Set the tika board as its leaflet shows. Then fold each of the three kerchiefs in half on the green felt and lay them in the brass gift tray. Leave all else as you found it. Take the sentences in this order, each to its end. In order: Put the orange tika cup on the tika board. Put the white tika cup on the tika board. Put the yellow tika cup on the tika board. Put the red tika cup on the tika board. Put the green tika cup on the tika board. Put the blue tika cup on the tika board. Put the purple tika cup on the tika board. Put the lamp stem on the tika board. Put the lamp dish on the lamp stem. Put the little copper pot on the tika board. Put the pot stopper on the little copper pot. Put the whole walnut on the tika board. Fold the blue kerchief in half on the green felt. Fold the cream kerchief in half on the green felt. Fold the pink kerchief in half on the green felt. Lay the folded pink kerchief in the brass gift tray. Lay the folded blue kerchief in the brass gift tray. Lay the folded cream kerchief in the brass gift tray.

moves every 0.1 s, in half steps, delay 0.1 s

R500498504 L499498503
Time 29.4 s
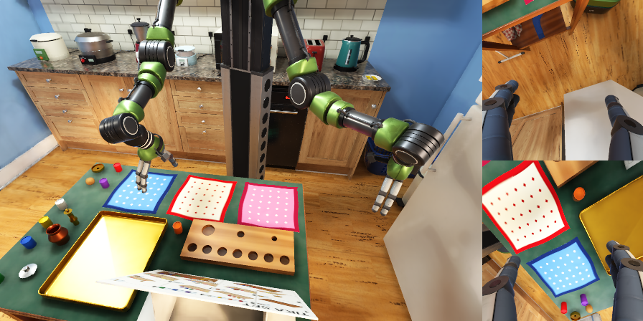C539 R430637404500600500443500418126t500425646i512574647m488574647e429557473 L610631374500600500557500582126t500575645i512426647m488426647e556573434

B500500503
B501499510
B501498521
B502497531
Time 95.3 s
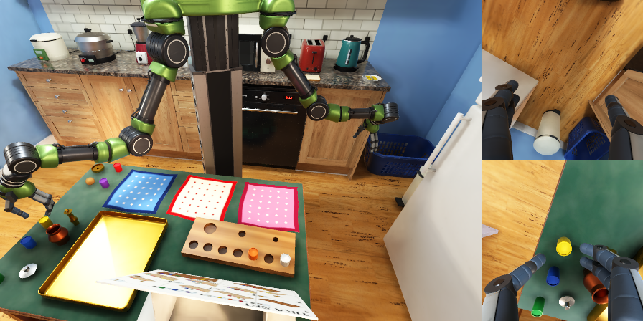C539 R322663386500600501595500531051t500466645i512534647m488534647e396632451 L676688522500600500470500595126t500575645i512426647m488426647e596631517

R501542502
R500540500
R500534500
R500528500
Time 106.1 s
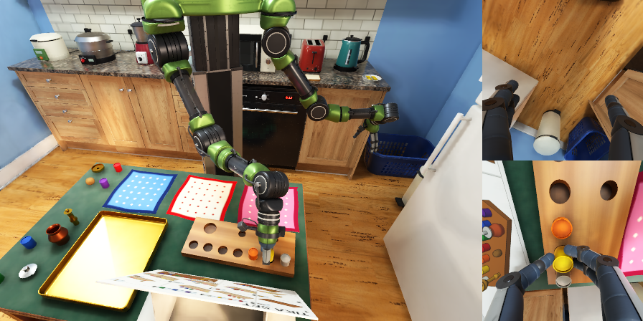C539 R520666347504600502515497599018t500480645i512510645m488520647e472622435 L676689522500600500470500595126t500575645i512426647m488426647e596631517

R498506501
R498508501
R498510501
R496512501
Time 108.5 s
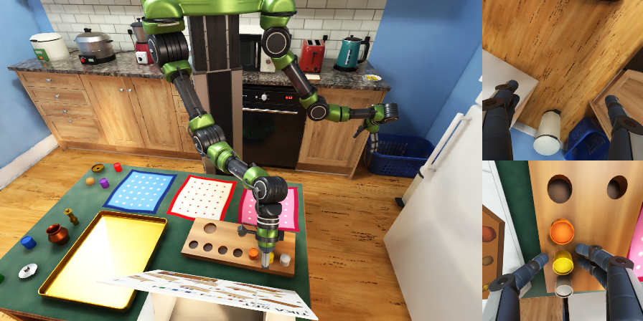C539 R519671347504600502515497599042t500470646i512528647m488530647e471622435 L676689522500600500470500595126t500575645i512426647m488426647e596631517

hold
R498492501
R498484501
R498472501
R497462503t500496500i500505500m500504500
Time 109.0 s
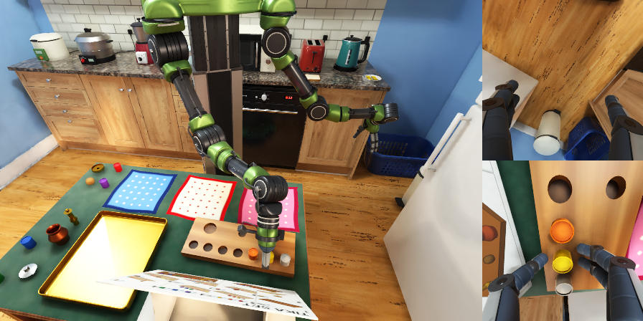C539 R519669347504600502515497599044t500469645i512529647m488530647e471622435 L676689522500600500470500595126t500575645i512426647m488426647e596631517

R497454503
R497454503i500504500
R492456503
R484462508
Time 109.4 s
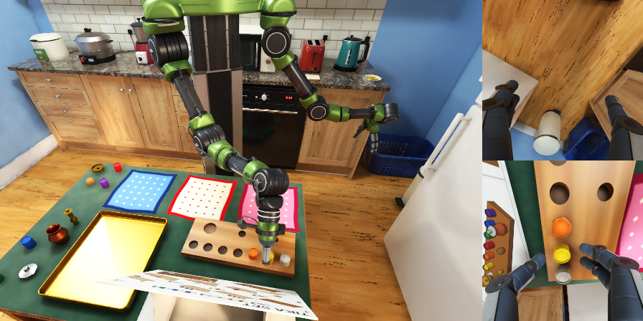C539 R519663347504600502515498599051t500466645i512534647m488534647e472622435 L676689522500600500470500595126t500575645i512426647m488426647e596631517

R458466520499504503500
R431472532499506503500
R400476548498510505500
R380478557498510505500
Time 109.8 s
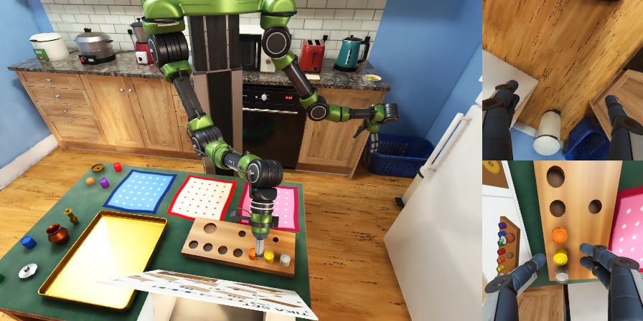C539 R515658350503600501517498599051t500465645i512534647m488534647e469624436 L676689522500600500470500595126t500575645i512426647m488426647e596631517

R372482562500512506500
R371486565500514504500
R377492560501514504500
R383496558501514502500
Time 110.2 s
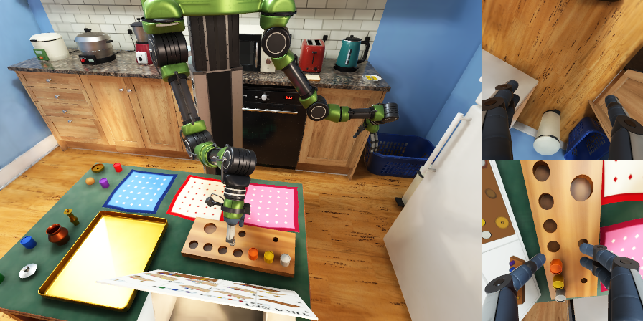C539 R496655358501600500523500597051t500465645i512534647m488534647e460634445 L676688522500600500470500595126t500575645i512426647m488426647e596631517

R389496556501516502500
R389496556501518502500
R390496555501518502500
R390498555503518501500
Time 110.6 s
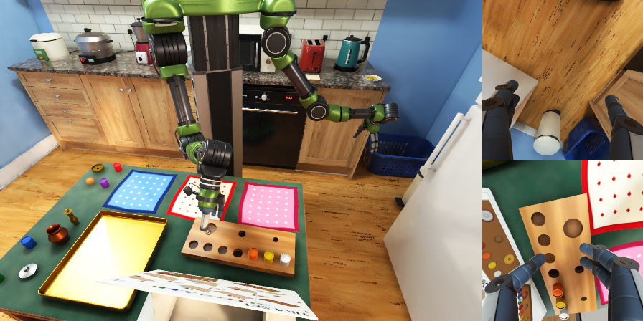C539 R475654369500600500533500595051t500465645i512534647m488534647e451640453 L676689522500600500470500595126t500575645i512426647m488426647e596631517

R390498555503520501500
R391498557500522500500
R391498557500522500500
R391498557500522500500
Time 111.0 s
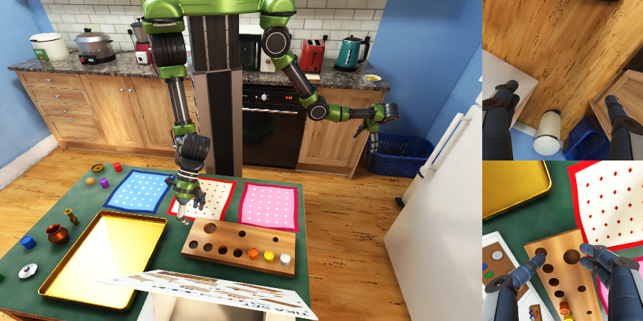C539 R458654377500600500543500590051t500465645i512534647m488534647e444645461 L676689522500600500470500595126t500575645i512426647m488426647e596631517

R391498557501524502500
R392500559501524502500
R394500560501526502500
R396500560500526500500
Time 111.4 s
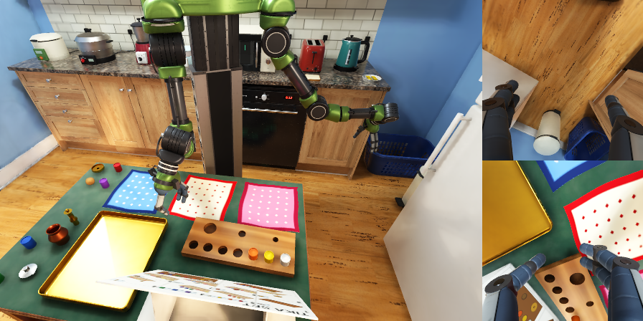C539 R441654386500600500554500584051t500465645i512534647m488534647e438647470 L676689522500600500470500595126t500575645i512426647m488426647e596631517

R399498561500526500500
R399500561500526500500
R401500562503526501500
R404500563503526501500
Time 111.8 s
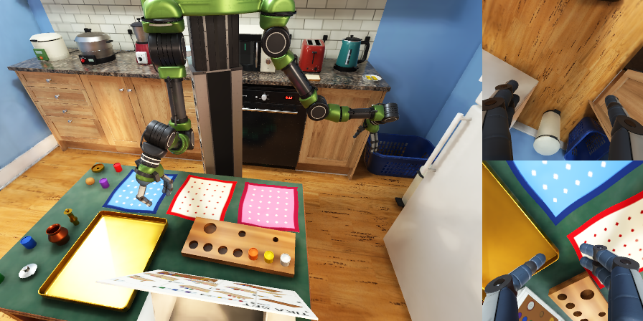C539 R425654396500600500566500575051t500465645i512534647m488534647e435649478 L676689522500600500470500595126t500575645i512426647m488426647e596631517

R408500564501528502500
R410500567500528500500
R411500569500530500500
R410500574500532500500
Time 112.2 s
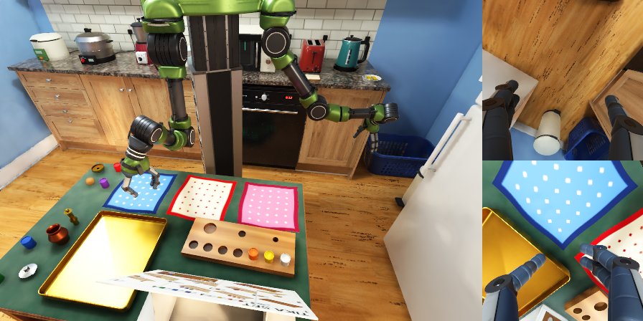C539 R411654406500600500576500565051t500465645i512534647m488534647e433650485 L676689522500600500470500595126t500575645i512426647m488426647e596631517

R411502576501534502500
R410502578501534502500
R413502581501536502500
R413502581501536502500
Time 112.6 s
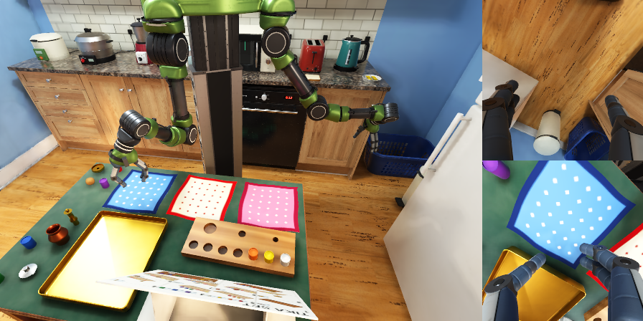C539 R398654416500600500586500551051t500465645i512534647m488534647e434650491 L676689522500600500470500595126t500575645i512426647m488426647e596630517

R415502583501536502500
R417502582500536500500
R422504582500536500500
R425504581502536499500
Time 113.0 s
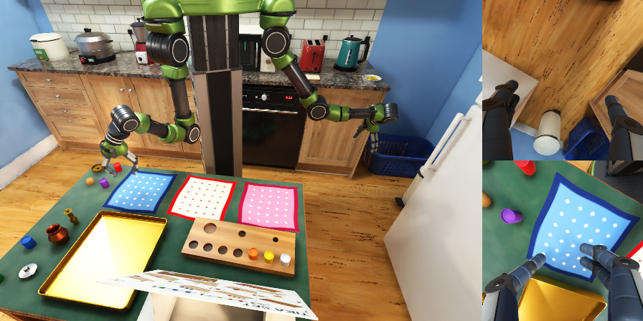C539 R383654431500600499595500531051t500465645i512534647m488534647e437650495 L676689522500600500470500595126t500575645i512426647m488426647e596630516

R429504580503536501500
R432504576503534501500
R437506572501532502500
R443506570501530502500
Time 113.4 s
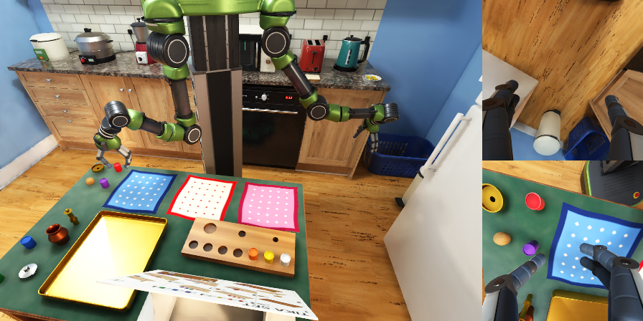C539 R373655442501600500599499514051t500465645i512534647m488534647e438650495 L676689522500600500470500595126t500575645i512426647m488426647e596630516

R448508566500528500500
R453510562500526500500
R458514558500524500500
R463516554503522501500
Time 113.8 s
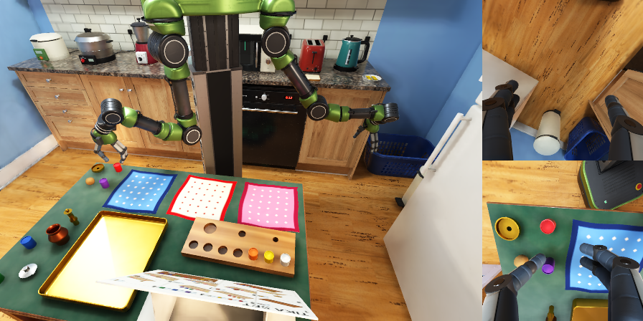C539 R364656453501600499600499497051t500465645i512534647m488534647e439650494 L676689522500600500470500595126t500575645i512426647m488426647e596630516

R469518550503520501500
R473518542503516501500
R480516531500512500500
R485512523500508500500
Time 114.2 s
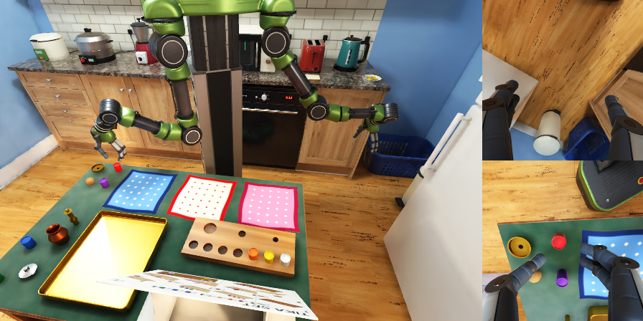C539 R359659461500600500599500486051t500465645i512534647m488534647e440650494 L676689522500600500470500595126t500575645i512426647m488426647e596630516

R492508514500506500500
hold
R497502503
hold
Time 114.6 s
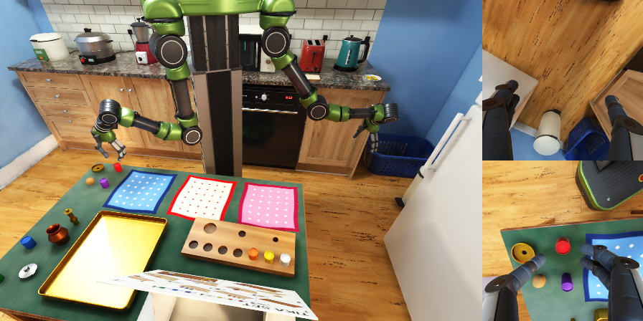C539 R358660463500600500599500483051t500465645i512534647m488534647e440650494 L676689522500600500470500595126t500575645i512426647m488426647e596630516

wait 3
R498502501
hold
hold
R496508501
R496514500
R496524500
R495532498
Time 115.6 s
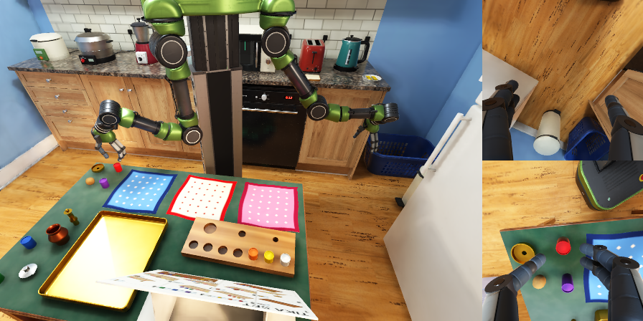C539 R358661463500600500599500483051t500465645i512534647m488534647e441650494 L676689522500600500470500595126t500575645i512426647m488426647e596630516

R495538498
R496540500
R498540501
R498536501
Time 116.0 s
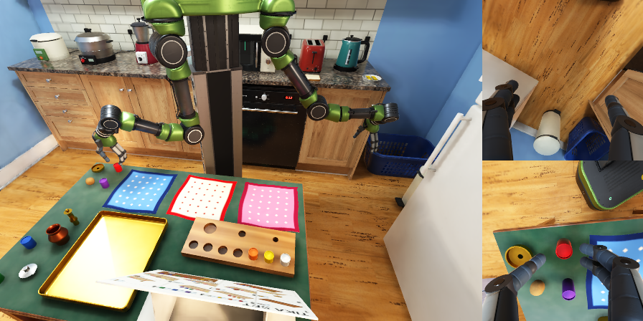C539 R358667462500600500599500483051t500465645i512534647m488534647e443649495 L676689522500600500470500595126t500575645i512426647m488426647e596630516

R498532501
R498526501
R498520501
hold
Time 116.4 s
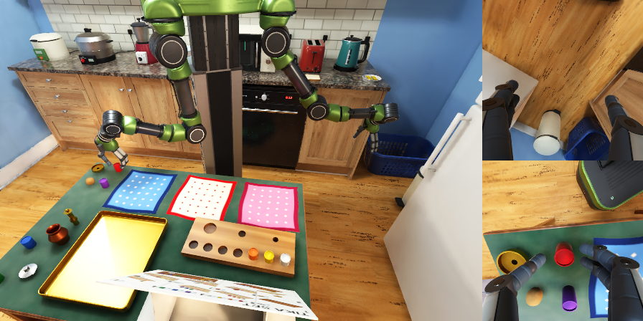C539 R358672462500600500599500483051t500465645i512534647m488534647e445649496 L676689522500600500470500595126t500575645i512426647m488426647e596630516

R496506501
hold
hold
R498502501t500504500i500496500m500496500
